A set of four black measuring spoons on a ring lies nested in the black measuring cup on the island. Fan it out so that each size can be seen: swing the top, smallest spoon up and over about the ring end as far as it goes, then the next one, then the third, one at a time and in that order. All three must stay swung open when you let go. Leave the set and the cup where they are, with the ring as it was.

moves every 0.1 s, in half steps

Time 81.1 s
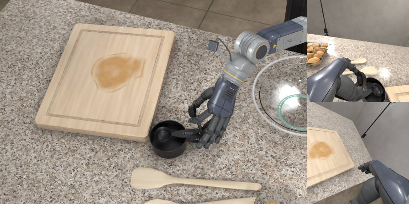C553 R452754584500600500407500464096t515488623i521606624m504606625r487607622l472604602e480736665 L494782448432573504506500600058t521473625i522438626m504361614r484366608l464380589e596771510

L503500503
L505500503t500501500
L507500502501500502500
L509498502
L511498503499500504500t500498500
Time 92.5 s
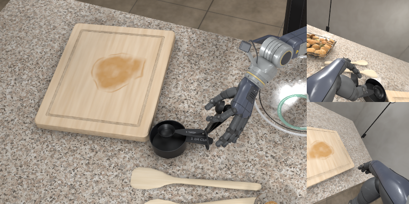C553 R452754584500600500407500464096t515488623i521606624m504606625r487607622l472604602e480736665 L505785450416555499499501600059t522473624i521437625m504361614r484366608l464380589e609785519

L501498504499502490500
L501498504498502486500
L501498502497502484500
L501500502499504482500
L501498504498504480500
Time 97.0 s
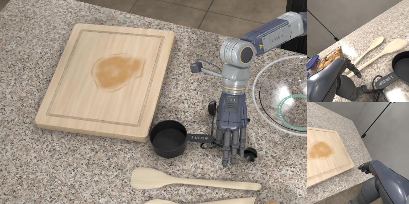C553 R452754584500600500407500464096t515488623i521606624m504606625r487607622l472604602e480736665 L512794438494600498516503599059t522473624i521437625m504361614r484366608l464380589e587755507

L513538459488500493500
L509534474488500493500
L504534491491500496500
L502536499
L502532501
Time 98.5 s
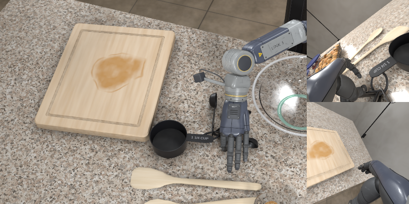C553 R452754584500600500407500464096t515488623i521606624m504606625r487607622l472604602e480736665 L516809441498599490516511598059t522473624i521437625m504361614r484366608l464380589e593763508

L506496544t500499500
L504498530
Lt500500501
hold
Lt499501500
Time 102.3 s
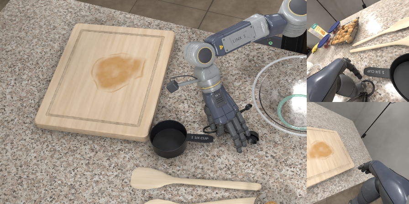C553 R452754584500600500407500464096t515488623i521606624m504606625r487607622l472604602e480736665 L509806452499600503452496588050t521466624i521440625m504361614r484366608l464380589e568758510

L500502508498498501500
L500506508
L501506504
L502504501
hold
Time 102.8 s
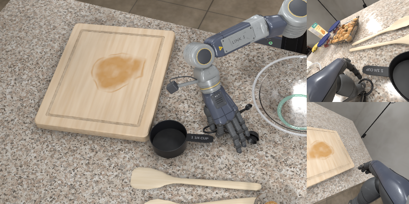C553 R452754584500600500407500464096t515488623i521606624m504606625r487607622l472604602e480736665 L509808452498600503451497587050t521466624i521440625m504361614r484366608l464380589e568759510

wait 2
L501498504t500499501i501501500
hold
Li500501500
Lt500497500i500501500
Li500501500
Li500501500
Lt500498500i500501500
Li500501500
Lt500499500i500501500
Lt500501500
Lt499503500i500501500
hold
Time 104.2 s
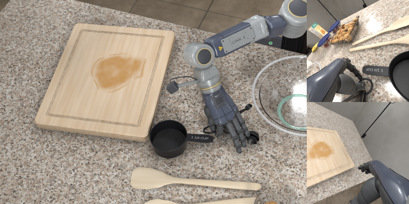C553 R452754584500600500407500464096t515488623i521606624m504606625r487607622l472604602e480736665 L509808452498600503451497587046t522463625i521443625m504361614r484366608l464380589e568759510

Lt500500499i500501500
Lt501497500i500501500
L501496504t501497499i500501500
L502494506498502499500i500501500
L502494508491502496500t500499500
L500494508486502494500t499497499
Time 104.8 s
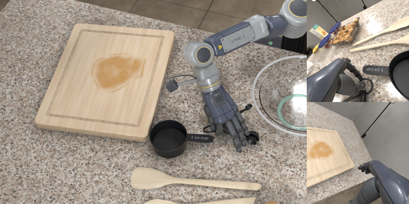C553 R452754584500600500407500464096t515488623i521606624m504606625r487607622l472604602e480736665 L509808453500600500452500588045t522462625i521444626m504361614r484366608l464380589e569759510

L501492510483502492500t499496499i499501500
L499492513483500492500
L499492513481500491500t500496499
L499492513481500491500t500496499
L501492512481498491500
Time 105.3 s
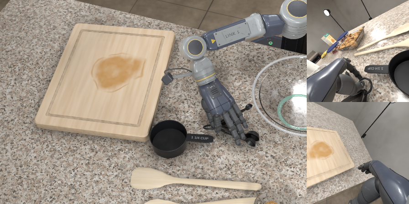C553 R452754584500600500407500464096t515488623i521606624m504606625r487607622l472604602e480736665 L509806455508598483453519586043t521460624i521443626m504361614r484366608l464380589e568760510

L501494510481498491500
L499494511483498492500e485496504
L501494512486498494500
L501494510486498494500
L501496510488498495500
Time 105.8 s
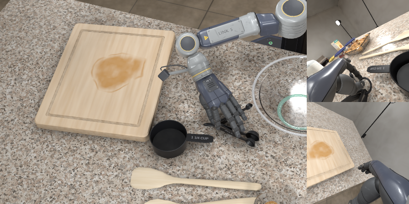C553 R452754584500600500407500464096t515488623i521606624m504606625r487607622l472604602e480736665 L509805456515593468454536581043t521460624i520443626m504361614r484366608l464380589e566760511

L500498508493498498500
L502498506495498497500
hold
hold
L501496504496500501500
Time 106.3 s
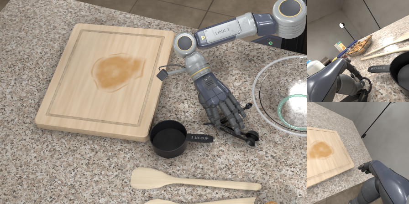C553 R452754584500600500407500464096t515488623i521606624m504606625r487607622l472604602e480736665 L509805457517592464453540579043t521460624i520443626m504361614r484366608l464380589e565760512

L502496506492500502500
L502498508490500501500
L503498510485500500500
L501496512484500501500
L503496510484498501500
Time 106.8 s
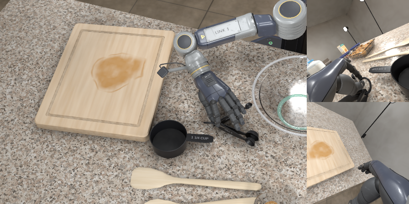C553 R452754584500600500407500464096t515488623i521606624m504606625r487607622l472604602e480736665 L509804458517587454453548574043t521460624i520442626m504361614r484366608l464380589e565762512

L503496510485498500500
L502498508488500501500
L502498506492500500500
L502498506494498500500
hold
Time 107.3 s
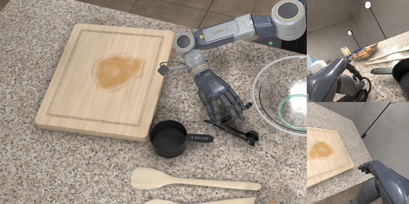C553 R452754584500600500407500464096t515488623i521606624m504606625r487607622l472604602e480736665 L510804459517582446452555568043t521460624i520442626m504361614r484366608l464380589e565763512

hold
hold
L502498501
L502500501
hold
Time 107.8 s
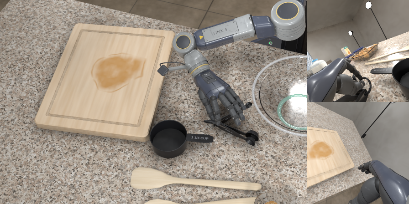C553 R452754584500600500407500464096t515488623i521606624m504606625r487607622l472604602e480736665 L510804459517582445452555568043t521460624i520442626m504361614r484366608l464380589e565763512

L501500504
hold
hold
hold
Lt500503500i499499500
Lt501502500
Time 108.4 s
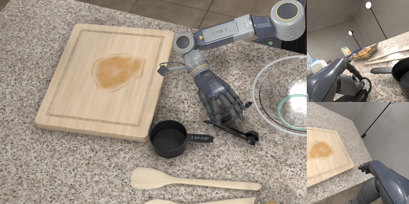C553 R452754584500600500407500464096t515488623i521606624m504606625r487607622l472604602e480736665 L510805459517582445452555568044t521461624i520442626m504361614r484366608l464380589e565764513

Lt501502500i499499500
Lt500503500i500499500
Lt499504501i501499500
Lt499504501i501499500
Lt499503500i501499500
Li500499500
Li500499500
Lt499500500i500499500
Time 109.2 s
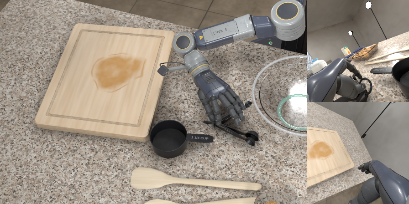C553 R452754584500600500407500464096t515488623i521606624m504606625r487607622l472604602e480736665 L510805459517582445452555568052t519467625i520439626m504361614r484366608l464380589e565764512

Li500499500
Li500499500
Li500499500
L500494506i500499500
L499488511i500499500
L499484513i500499500
L501482510502502499500i500499500e493486498
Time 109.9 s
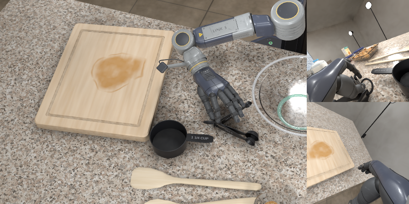C553 R452754584500600500407500464096t515488623i521606624m504606625r487607622l472604602e480736665 L509802461517582446452555568053t519467625i521438626m504361614r484366608l464380589e564763512

L499478504510504491500i500499500
L500472500516506483500i500499500
L500470500519508480500i500499500
L500468500521508477500i500499500
L502474499521506477500i500499500
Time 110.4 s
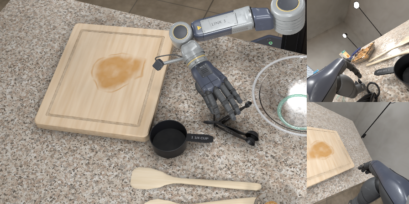C553 R452754584500600500407500464096t515488623i521606624m504606625r487607622l472604602e480736665 L509796461529586458466550579053t519467625i521436626m504361614r484366608l464380589e563756512

L503482497521508479500i500499500
L506490492521514488500i500499500
L510496485520520496500i500499500
L518500474520522498500i500499500e540490486
L520504467520522498500i500499500e536486488
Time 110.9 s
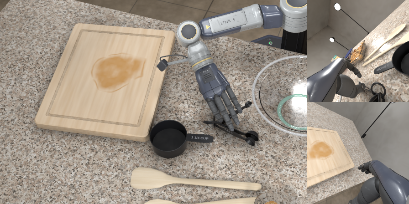C553 R452754584500600500407500464096t515488623i521606624m504606625r487607622l472604602e480736665 L512795456531591471484535592054t519467625i521435626m504361614r484366608l464380589e569752510

L519506465521522500500i500499500e537492489
L520506467523522500500i500499500
L520508469520522496500i500499500
L519512474517522495500i500499500
L521516477517522495500i500499500
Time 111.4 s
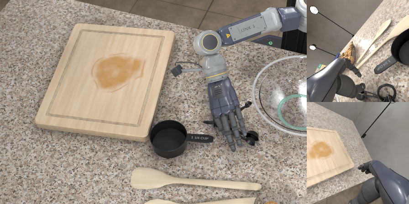C553 R452754584500600500407500464096t515488623i521606624m504606625r487607622l472604602e480736665 L517798447529594483505516599055t519467625i521433626m504361614r484366608l464380589e578751507

L521520477517522495500i500499500
L516524483517522495500i500499500
L511526488515520496500i500499500
L508526493511514495500i500499500
L506526498505508496500
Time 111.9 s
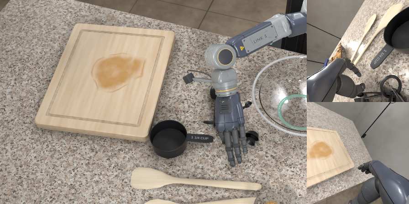C553 R452754584500600500407500464096t515488623i521606624m504606625r487607622l472604602e480736665 L520805443532594491521502598056t519467625i521432626m504361614r484366608l464380589e582754507

L501528502503504497500
L502528501503504497500
L506518505
L510504507e506498498
L512498511
